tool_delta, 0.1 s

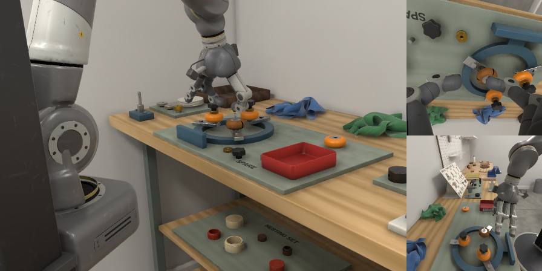R 50 267 1153, 16 96 25, -65 -9 75, 36, tips 0 -31 158, 30 125 157, 0 28 160, -30 124 157. Base. Camera 390, -2 28 96, 100 6 0

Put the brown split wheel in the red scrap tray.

R492504492498494516501t500500500i500500500m500500500r500499501 B500500500
